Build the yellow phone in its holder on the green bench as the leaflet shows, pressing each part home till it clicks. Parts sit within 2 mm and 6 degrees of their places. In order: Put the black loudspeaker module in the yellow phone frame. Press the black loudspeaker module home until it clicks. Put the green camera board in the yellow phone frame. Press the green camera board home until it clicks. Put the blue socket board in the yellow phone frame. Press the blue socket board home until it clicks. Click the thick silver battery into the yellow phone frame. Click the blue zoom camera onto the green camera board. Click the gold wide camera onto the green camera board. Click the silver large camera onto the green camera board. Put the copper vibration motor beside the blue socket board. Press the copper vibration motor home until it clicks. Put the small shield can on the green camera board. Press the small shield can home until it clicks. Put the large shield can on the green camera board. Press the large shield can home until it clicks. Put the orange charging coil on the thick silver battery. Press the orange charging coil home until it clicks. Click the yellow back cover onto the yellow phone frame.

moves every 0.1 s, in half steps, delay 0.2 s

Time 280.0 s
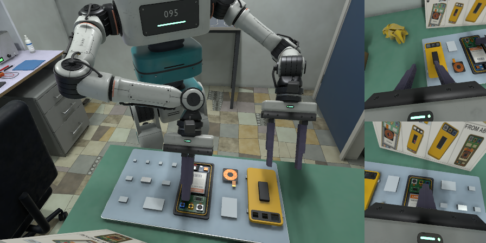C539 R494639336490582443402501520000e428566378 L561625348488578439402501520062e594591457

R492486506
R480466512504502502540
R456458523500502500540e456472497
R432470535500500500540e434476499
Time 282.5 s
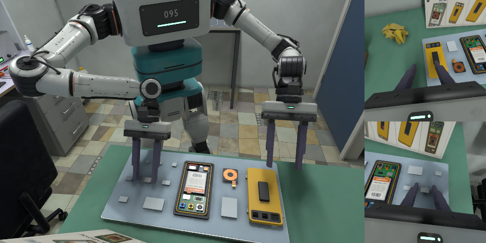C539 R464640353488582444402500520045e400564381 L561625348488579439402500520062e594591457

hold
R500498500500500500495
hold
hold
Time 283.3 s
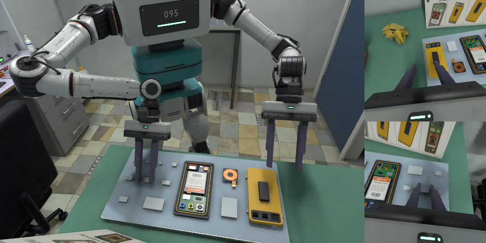C539 R464640353488582444402500520029e400564381 L561625348488579439402500520062e594591457

hold
hold
R502490500
R506478498
R524470490
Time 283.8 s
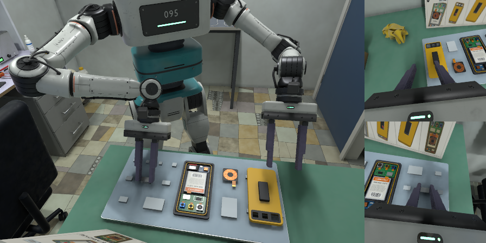C539 R464639353488582444402500520029e400564381 L561626348488579439402500520062e594591457

R546470479
R570474467
R583482461500498500500
R589492461e584496491
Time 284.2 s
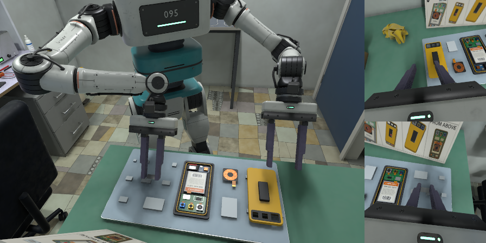C539 R474633348488582444402499520029e409562378 L561625348488579439402501520062e594591457

R589498461e580494495
R580504463
R568510467
R554514475 L500498500
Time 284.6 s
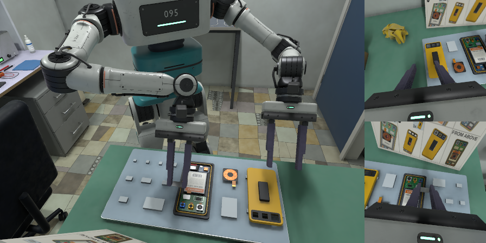C539 R492632340488582444402499520029e427561377 L561626348488579439402501520062e594591457

R542516481
R526518490
R512516496
hold
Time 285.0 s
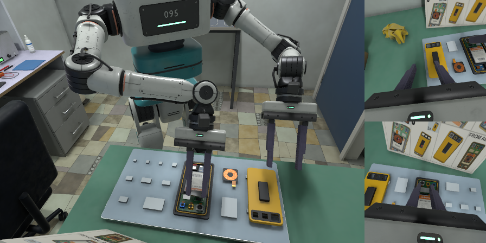C539 R502635335488582444402499520029e437564378 L561625348488579439402500520062e594591457

R500502498
hold
hold
hold
R500506500
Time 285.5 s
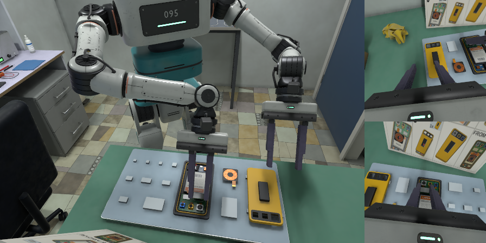C539 R502636335489582444402500519029e437564378 L561626348488579439402500520062e594591457

R500512500
R500512502
R500508502
R500506500
R500502500500498500510
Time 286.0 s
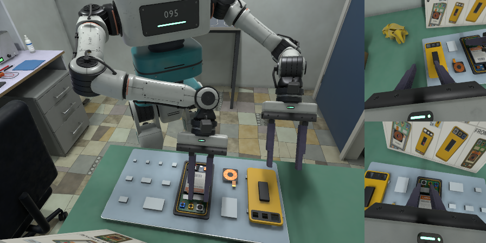C539 R502638335489582444402500519029e437565379 L561626348488579439402500520062e594591457

R500500500500498500506
R500500500
hold
hold
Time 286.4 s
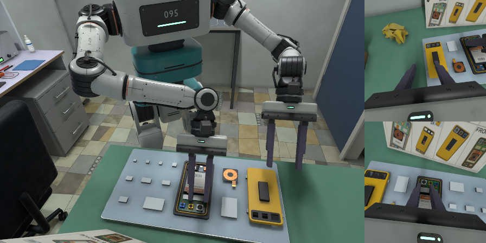C539 R502639335489582444402500518035e437565379 L561626348488579439402500520062e594591457

hold
hold
hold
R500496500
R500492500
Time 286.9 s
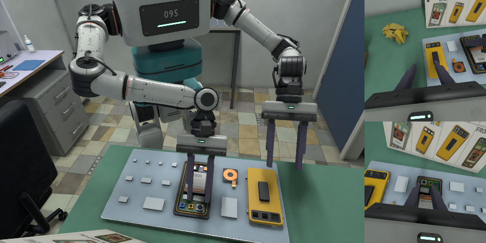C539 R502639335489582444402500519035e437566379 L561626348488579439402500520062e594591457

hold
R500498498
R500500498500502500465
hold
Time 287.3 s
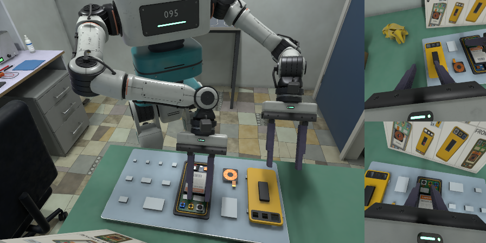C539 R502638335489582444402500518035e437565378 L561625348488579439402500520062e594591457

hold
hold
hold
hold
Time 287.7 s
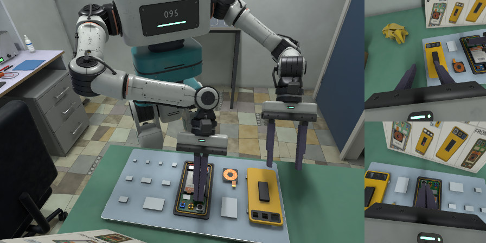C539 R502638335489582444402500519000e437565378 L561626348488579439402500520062e594591457

hold
R500506500
R498512500
R498514500
R498516502
R498520502
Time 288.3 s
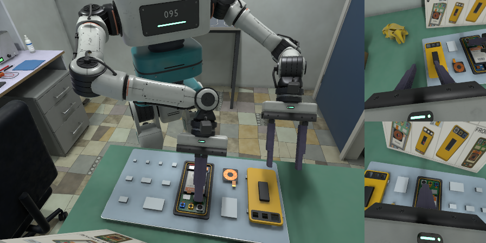C539 R502639335489582444402500519000e437566379 L561625348488579439402500520062e594591457

R496524504502498500500
R496528504
R496530504
R496530504
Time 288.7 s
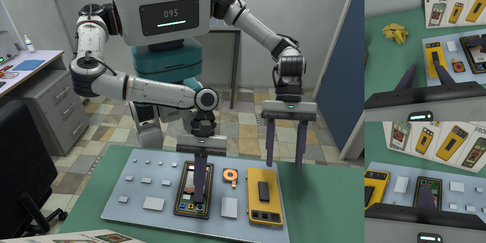C539 R502639335490581442402501519000e437566379 L561625348488579439402501520062e594591457

hold
hold
R496520502 L496504498
R496508502 L490504500
R494486502 L480506502502500500500
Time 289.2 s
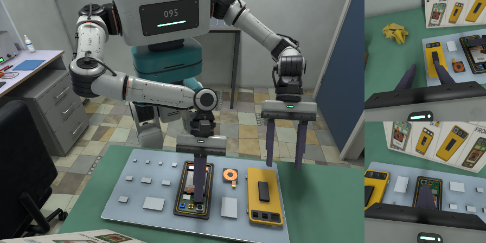C539 R502639335490581442402501519000e437566379 L561625348488578439402501520062e594591457

R484462504504498500540 L470506504
R464444508500494500540 L462506507
R440444515500490500540 L456508509
R424452519500488500540 L446512511
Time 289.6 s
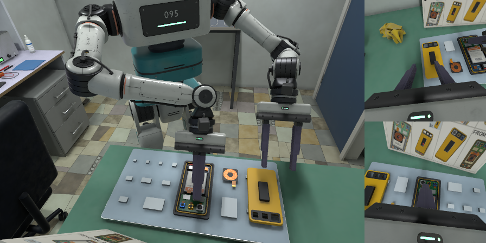C539 R500634336490582443401500517000e431562377 L556627349488579440402500520062e592593456

R416458521500488502540 L440514511
R414464523502486502540e398472511 L442514511
R412470523502486500523e392472519 L444514511e476516492
R410476525500486500500e388478529 L450514509
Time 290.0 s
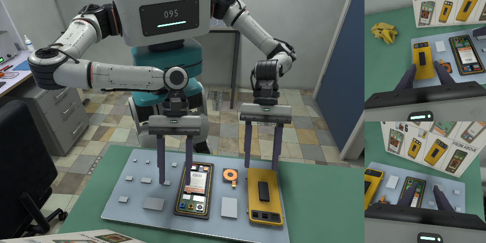C539 R483623340496582442400500507077e408556378 L543629351488579440402500519062e588595454

R410478525500486502500e392486537 L456516509
R414478523500486502500 L464510506
R418484523502486502500 L470512506
R428486519502490502500 L474510504
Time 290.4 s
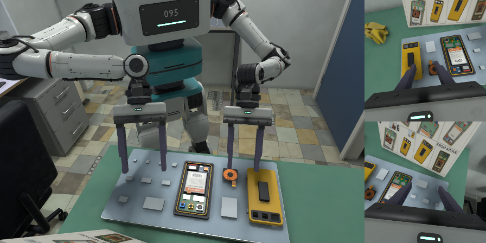C539 R463617346503581442400500496090e384552387 L533632353488579440402500520062e583599453

R440490515500492500500 L480510504
R452496513500492500500 L490510502
R460498511500494502500 L494506500
R472502508502496502500
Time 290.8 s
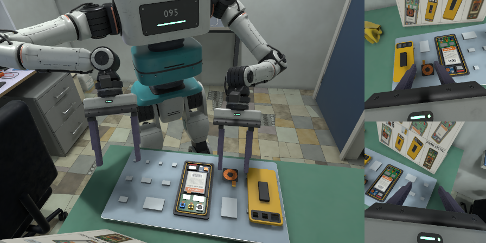C539 R448615350508582443401500487090e368552400 L528635355488579440402500520062e581601452

R484504504502498500500 L500502500
hold
R498502500500500500500
hold
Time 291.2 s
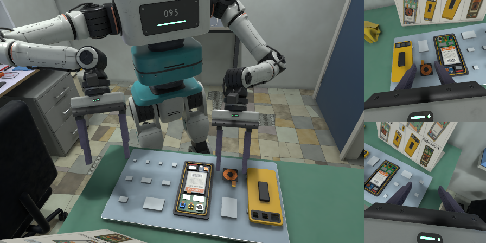C539 R443615352509582443401500484090e363552404 L527635354488579440402500520062e581601452

hold
hold
L500508500
L500516500
L500520500500500502500
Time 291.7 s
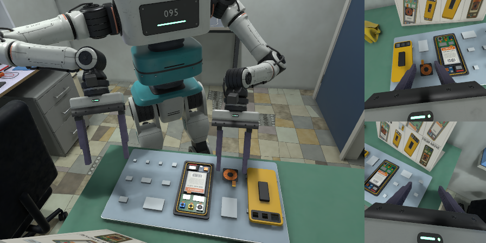C539 R443615352509582443401500484090e363552404 L527635354488579440402500520062e581601452

L500518500500500502494
L500512500
L500508500
hold
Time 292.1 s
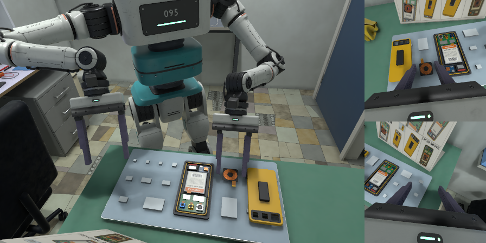C539 R443615352509582443401500484090e363552404 L527639354488579440402499519062e580602453

hold
L500500500500500500495
hold
L500500500500500500495
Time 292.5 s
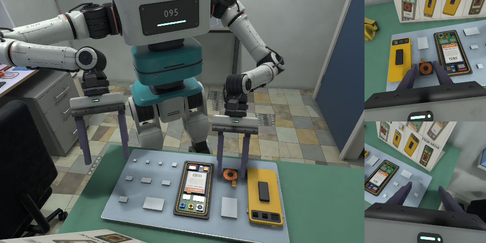C539 R443615352509582443401500484090e363552404 L527640354488579440402500519051e580602454

hold
L500498500500500500496
hold
L500500500
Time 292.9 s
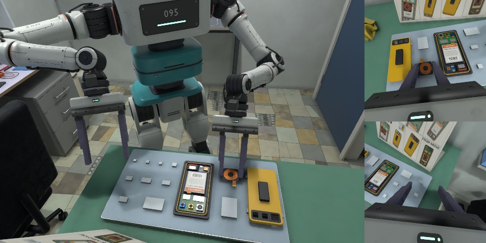C539 R443615352509582443401500484090e363552404 L527640354488579440402500519045e580602454

hold
hold
L498490500
L494480500
L480470496
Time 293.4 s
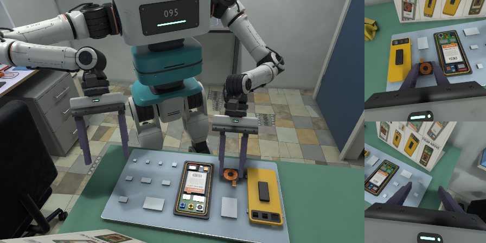C539 R443615352509582443401500484090e363552404 L527639354488579440402500519045e580602453

L462466491
L440474487
L426484483
L428494485
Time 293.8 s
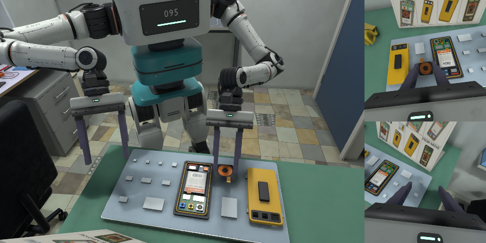C539 R443615352509582443401500484090e363552404 L519633353488579440402499520045e575601447

L438502487
L450510489
L462512491498498500500
L474512494
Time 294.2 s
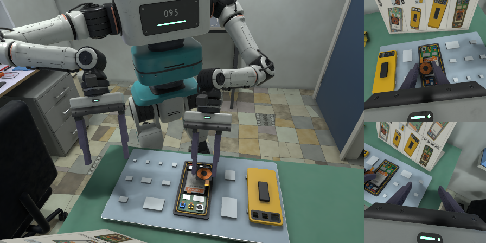C539 R443615352509582443401500484090e364552404 L505633350488579440402500519045e565601440

L488512498500500500500e498494494
L496508500
hold
hold
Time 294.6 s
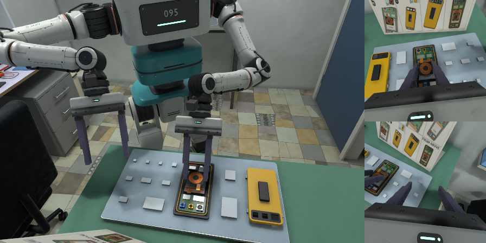C539 R443615352509582443401500484090e363552404 L501635349489579440402500519045e563600439

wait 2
L500506500
L500514500
L500514500
L500508500
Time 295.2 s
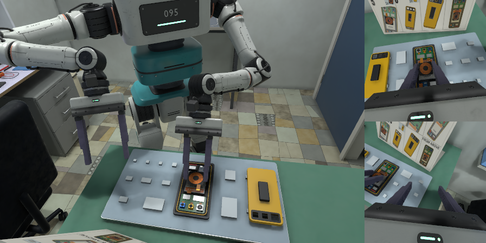C539 R443615352509582443401500484090e363552404 L501636349488579440402500519045e563601439

L500504500
L500502500500500500510
L500502500500500500506
hold
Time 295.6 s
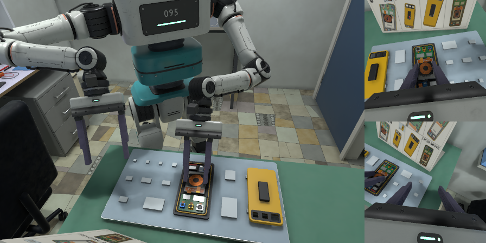C539 R443615352509582443401500484090e363552404 L501638349488579440402500519045e563601440

hold
hold
hold
hold
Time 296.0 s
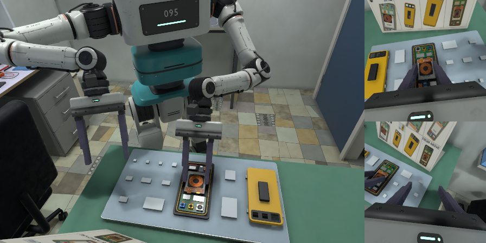C539 R443615352509582443401500484090e363552404 L501638349488579440402500519051e563601440

hold
L500494500
L500490500
L500492500
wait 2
L498500498500500500460
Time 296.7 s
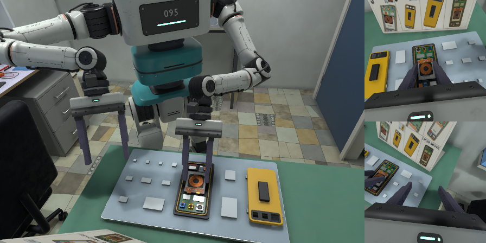C539 R443615352509582443401500484090e363552404 L501637349488579440402500519051e563601439

L500500498500500500460
L500500500500502500460
L500500500500500500460
L500500500500500500472
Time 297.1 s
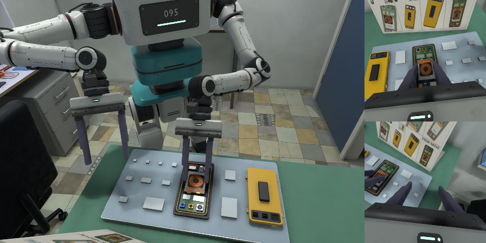C539 R443615352509582443401500484090e363552404 L501637349488579440402500519028e563601439

hold
hold
hold
hold
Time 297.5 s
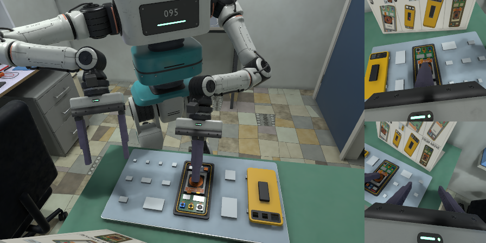C539 R443615352509582443401500484090e363552404 L501637349488579440402500519000e563601439

L500506500
L500512500
L500514502
L502514504
R500500500 L502520504
L502524506
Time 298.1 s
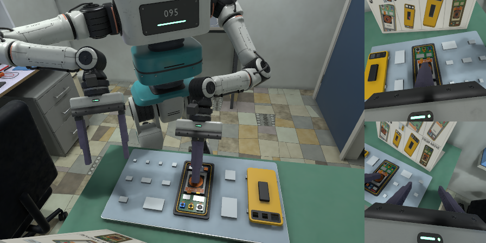C539 R443615352509582443401500484090e363552404 L501638349488578439402500519000e563601440

L502528506
L504530506
hold
hold
